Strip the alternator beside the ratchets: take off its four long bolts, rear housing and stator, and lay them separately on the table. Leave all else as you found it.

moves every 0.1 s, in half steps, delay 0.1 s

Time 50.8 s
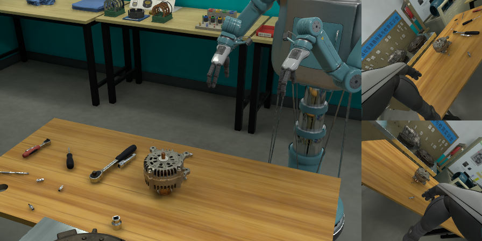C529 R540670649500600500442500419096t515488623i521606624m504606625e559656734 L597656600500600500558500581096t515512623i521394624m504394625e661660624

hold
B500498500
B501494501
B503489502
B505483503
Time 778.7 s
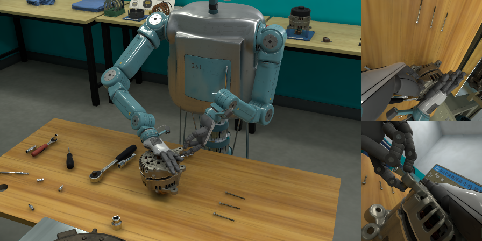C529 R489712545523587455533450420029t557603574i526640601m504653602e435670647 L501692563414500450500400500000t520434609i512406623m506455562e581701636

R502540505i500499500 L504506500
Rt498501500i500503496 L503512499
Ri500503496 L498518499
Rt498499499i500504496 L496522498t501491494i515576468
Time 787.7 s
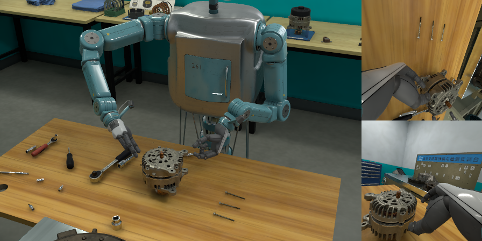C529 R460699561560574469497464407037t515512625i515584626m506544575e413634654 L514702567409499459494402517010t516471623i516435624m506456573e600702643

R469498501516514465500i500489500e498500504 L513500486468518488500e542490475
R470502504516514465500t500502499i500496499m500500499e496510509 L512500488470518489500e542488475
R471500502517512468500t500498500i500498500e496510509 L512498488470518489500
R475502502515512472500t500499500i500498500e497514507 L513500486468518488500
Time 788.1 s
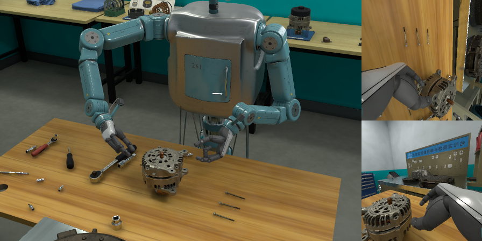C529 R454698562573561471481478404023t515521624i515575625m506544574e413632653 L516702565404499472489409540019t515477624i515429625m506456574e609699638

R482506501511510474500t501507499i501490499m500500499e499516508 L511500485469518486500
R494510499510508478500t500501500i500498500m500500501e501518503 L507500484469518486500
R501516498508508482500t500505499i500495499m501500500 L504500482468518488500
R508518497507506485500t499499500i499502500m500500501 L498500479468518488500
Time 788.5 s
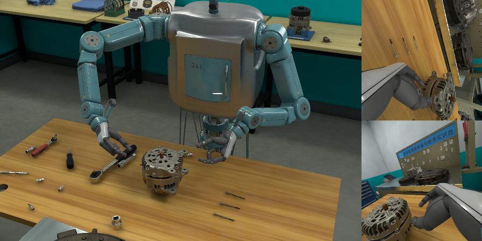C529 R452699562581550471471491405019t516523624i516570625m506543574e413635655 L518702562401504485487422562019t515477624i515429625m506456574e616696631

R510518498505506489500 L497500477468518488500
R512518497504504491500t500498501 L495500476468518488500
R512518497504504491500 L495502478471518487500
R516514494503504493500 L495502478471518487500
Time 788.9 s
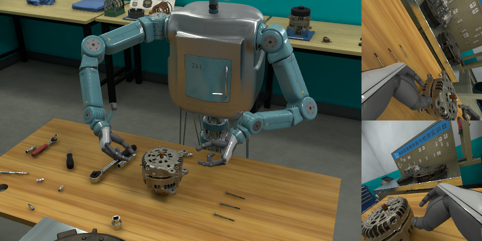C529 R454703561584545469467497406020t515522624i515571625m506543574e414639654 L517702558401511496491440579019t515477624i515429625m506456574e620692623

R520510494502502495500 L495500478468518488500
R524504495 L495500478468518488500
R525500494 L495500478469518486500
R523500493 L495500478469518486500
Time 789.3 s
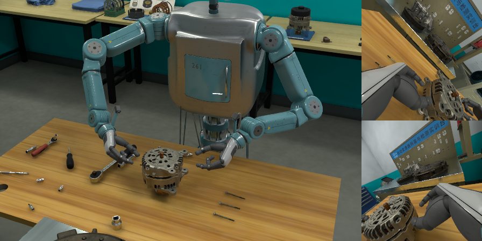C529 R459705560585542469466499406020t515522625i515571625m506543574e415642652 L516703554402521506497460592019t515477624i515429625m506456574e622688615

R522502495 L495500478470518489500
R517500497 L492500479470518489500
R511500496 L491500481471518487500
L487500485474516489500
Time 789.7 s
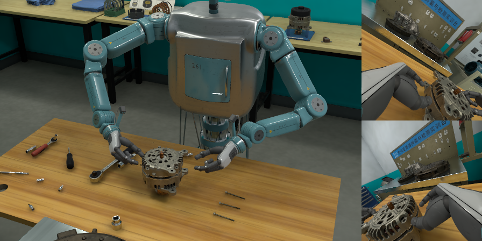C529 R463705559585542469466499406020t515522625i515571625m506543574e416644652 L514703549406532513507482598019t515477624i515429625m506456574e623682606

L482502487479512493500
L473502492483510494500
L468502499487508494500
L469502501491504496500
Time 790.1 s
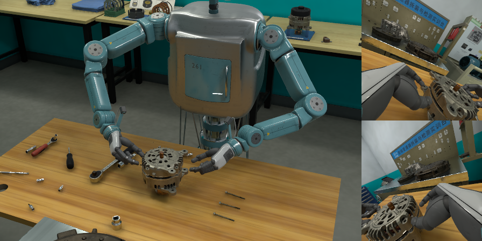C529 R463705559585542469466499406020t515522625i515571625m506543574e416644652 L510704547409539516515496599019t515477624i515429625m506456574e621679600

L473504501495502498500
L479502502496502498500
L487502501496502498500
hold
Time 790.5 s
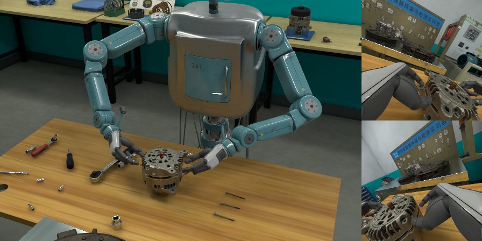C529 R463705559585542469466499406020t515522625i515571625m506543574e416644652 L505705547411542516517499598019t515477624i515429625m506456574e616680599

hold
R502500501 L500500500
hold
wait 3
L501498503
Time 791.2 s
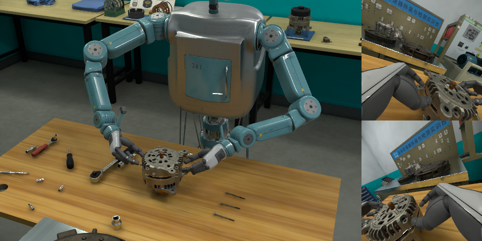C529 R463705559585542469466499406020t515522625i515571625m506543574e416644652 L505705547411542516518500598019t515477624i515429625m506456574e615681599

hold
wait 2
R503500499 L497500501
R508500497 L492500503
R512500497 L488500503
